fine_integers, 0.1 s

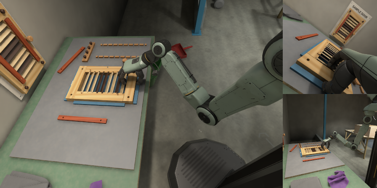R 593 140 51, 11 14 -98, 70 70 17, 55, tips 19 18 148, 30 91 150, 8 93 149, -13 50 70. Base. Camera 60 408 746, 50 -30 -81, -62 -78 -10
59258,14027,5127,11767,28521,2643,5505,1914,1763,14832,3041,9071,14975,845,9285,14946,-1328,4990,7035,0,0,0

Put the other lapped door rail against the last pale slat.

59330,14096,5017,11775,28527,2628,6151,1923,1664,14840,3059,9875,14988,845,9673,14945,-1329,4845,7789,-16,0,1
